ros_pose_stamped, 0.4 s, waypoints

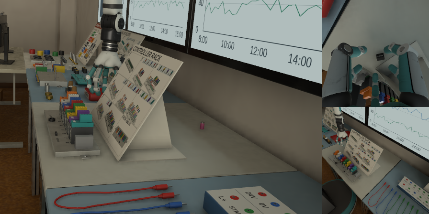R 392 205 858, -6 -8 -99, -11 -99 9, 75, tips 0 -45 146, 44 -14 146, 27 37 146, -27 37 146, -44 -14 146. Base. Camera 124 -1185 1160, 32 92 -24, 95 -31 9
pose: {position: {x: 0.3923, y: 0.2049, z: 0.8576}, orientation: {x: 0.997, y: -0.055, z: -0.027, w: 0.044}}
gripper: {position: 0.0749}
thumb: {thumb_x: 0.0000, thumb_y: -0.0454, thumb_z: 0.1465}
index: {index_x: 0.0436, index_y: -0.0139, index_z: 0.1462}
middle: {middle_x: 0.0268, middle_y: 0.0366, middle_z: 0.1461}
ring: {ring_x: -0.0268, ring_y: 0.0369, ring_z: 0.1464}
little: {little_x: -0.0435, little_y: -0.0138, little_z: 0.1463}
base: {forward: 0.0000, left: 0.0000, turn_left: 0.000}

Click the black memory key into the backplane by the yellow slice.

pose: {position: {x: 0.4031, y: 0.1995, z: 0.8310}, orientation: {x: 0.970, y: -0.234, z: -0.023, w: 0.060}}
gripper: {position: 0.0751}
thumb: {thumb_x: 0.0000, thumb_y: -0.0457, thumb_z: 0.1464}
index: {index_x: 0.0437, index_y: -0.0138, index_z: 0.1461}
middle: {middle_x: 0.0269, middle_y: 0.0366, middle_z: 0.1460}
ring: {ring_x: -0.0263, ring_y: 0.0366, ring_z: 0.1463}
little: {little_x: -0.0437, little_y: -0.0138, little_z: 0.1463}
